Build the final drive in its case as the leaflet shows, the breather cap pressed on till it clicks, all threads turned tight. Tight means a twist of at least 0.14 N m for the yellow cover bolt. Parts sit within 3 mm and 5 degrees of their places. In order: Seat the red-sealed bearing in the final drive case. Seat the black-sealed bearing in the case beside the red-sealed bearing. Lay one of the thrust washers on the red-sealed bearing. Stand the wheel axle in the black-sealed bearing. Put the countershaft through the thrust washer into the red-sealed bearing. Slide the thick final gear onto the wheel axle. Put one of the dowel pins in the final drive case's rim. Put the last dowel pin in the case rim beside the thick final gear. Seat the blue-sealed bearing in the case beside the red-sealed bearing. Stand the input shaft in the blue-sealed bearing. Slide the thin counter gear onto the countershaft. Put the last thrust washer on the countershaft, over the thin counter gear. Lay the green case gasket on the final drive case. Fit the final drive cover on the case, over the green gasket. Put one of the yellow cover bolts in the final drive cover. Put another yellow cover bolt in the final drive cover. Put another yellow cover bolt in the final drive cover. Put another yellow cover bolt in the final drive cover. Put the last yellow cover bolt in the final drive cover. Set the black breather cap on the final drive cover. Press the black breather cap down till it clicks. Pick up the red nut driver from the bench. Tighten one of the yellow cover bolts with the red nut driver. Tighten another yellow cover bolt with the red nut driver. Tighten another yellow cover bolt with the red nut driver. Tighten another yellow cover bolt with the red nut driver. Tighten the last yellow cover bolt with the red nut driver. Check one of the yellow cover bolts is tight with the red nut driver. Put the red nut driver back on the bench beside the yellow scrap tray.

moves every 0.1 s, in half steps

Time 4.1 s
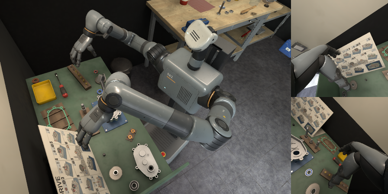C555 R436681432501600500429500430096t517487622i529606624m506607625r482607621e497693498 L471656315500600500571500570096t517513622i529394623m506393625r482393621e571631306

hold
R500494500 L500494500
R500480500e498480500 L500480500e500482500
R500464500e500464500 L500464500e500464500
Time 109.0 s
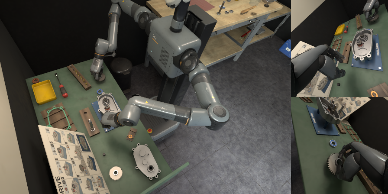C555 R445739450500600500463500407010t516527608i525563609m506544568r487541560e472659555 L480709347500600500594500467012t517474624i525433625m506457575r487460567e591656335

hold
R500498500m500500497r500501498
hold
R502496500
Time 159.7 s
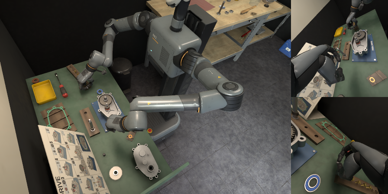C555 R430734418500600499418499442000t517535608i524553609m506544572r487541563e462693524 L488701339500600500591500459009t517472607i526436609m506456575r487459566e592626341

R496504417509528491500
R496504423511532489500
R496506423511532489500e491496383
R498506426511532489500
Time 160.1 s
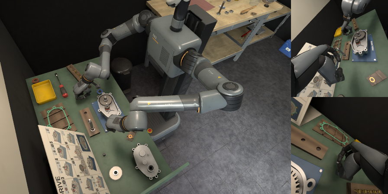C555 R429736401509599506408510462000t517535608i524553609m506544572r487541563e459695498 L488701339500600500591500459009t517472607i526436609m506456575r487459566e592626341

R497504430511530491500
R498506442509526491500
R498506452507520492500
R499510458504512496500
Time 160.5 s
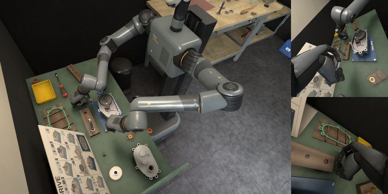C555 R429737388518598511404520482000t517535608i524553609m506544572r487541563e462692477 L488701339500600501591500459009t517472607i526436609m506456575r487459566e592626341

R499516462502506500500
R499520464
R501522466t501502499m500500499
R500520472
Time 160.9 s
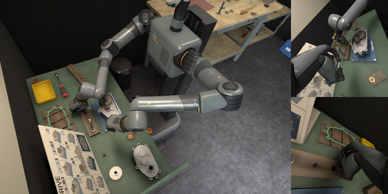C555 R429741380519598512403520485000t517535608i524553609m506544571r487541563e465690467 L488701339500600501591500459009t517472607i526436609m506456575r487459566e592626341

R499518482
R501516492
R500514498
R500510500t500501500i500499500
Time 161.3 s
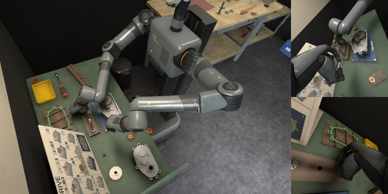C555 R429745377518598511403520485000t517535607i524553609m506544571r487541563e467690464 L488701339500600501591500459009t517472607i526436609m506456575r487459566e592626341

Rt500499500i500501500
Rt500498500i500502500
Rt500497500i500503500
Rt500497500i500503500
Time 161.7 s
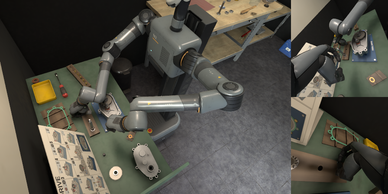C555 R429745377518598511403520485000t517533607i525554609m506544571r487541563e467690465 L488701339500600501591500459009t517472607i526436609m506456575r487459566e592626341

Rt500495500i501508500m500500501r500500501
Ri501510500m500500502r500500502
Rt500499500m500500503r500499503
Ri500503500m500500503
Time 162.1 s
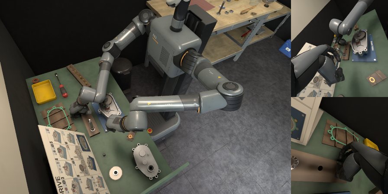C555 R429745377518598511403520485008t517529607i525563609m506544572r487541565e467690465 L488701339500600501591500459009t517472607i526436609m506456575r487459566e592626341

R500500500498500498500i500499500
R500500502494502494500r500500501
R498500502489504489500
R498502504485506485500
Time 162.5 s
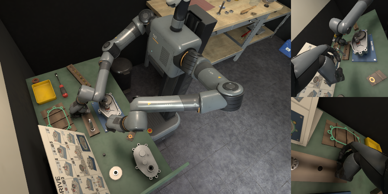C555 R429745377523597507404523485007t517530607i525563609m506544574r487540566e467691466 L488701339500600501591500459009t517472607i526436609m506456575r487459566e592626341

R498502504481506481500
R496502504481506481500
R496502504483506481500
R498502502483506483500e495506520
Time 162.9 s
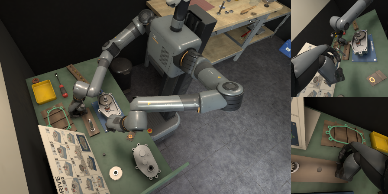C555 R429746377536593493408535486007t517530607i525562609m506544574r487540567e466694471 L488701339500600501591500459009t517472607i526436609m506456575r487459566e592626341

R498502502485506485500
hold
hold
hold
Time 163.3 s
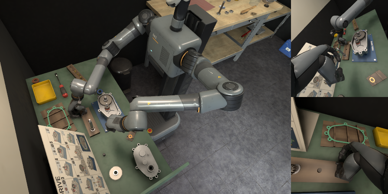C555 R429746377542589486410541486007t517530607i525562609m506544574r487540567e465694473 L488701339500600501591500459009t517472607i526436609m506456575r487459566e592626341

R500504504500512498500
R500506506500520498500t500501500i500497500
R500504504500514500500t500504500i499495500
hold
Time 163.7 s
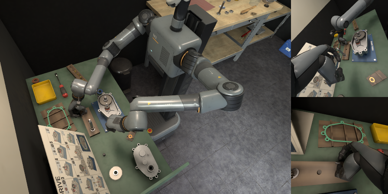C555 R429747378541589482409541494005t517530607i525560609m506544574r487540567e466696473 L488701339500600501591500459009t517472607i526436609m506456575r487459566e592626341

Ri499495500
Rt500503500i499495500
R498504500500500500500t500503500i499495500
Rt500504500i500500499
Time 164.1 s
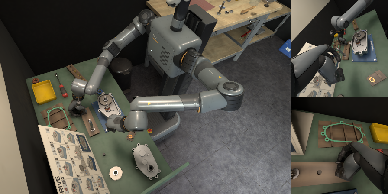C555 R429746378541589481409541495001t517532608i525555610m506544574r487540567e466695473 L488701339500600501591500459009t517472607i526436609m506456575r487459566e592626341

Ri500501499
Rt500505500
Rt500505500
Rt500505500
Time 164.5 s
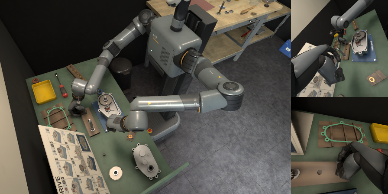C555 R429746378541589481409541495000t517534608i525556609m506544574r487540567e466695473 L488701339500600501591500459009t517472607i526436609m506456575r487459566e592626341

R498506502
Rt501505499
hold
Rt500505499
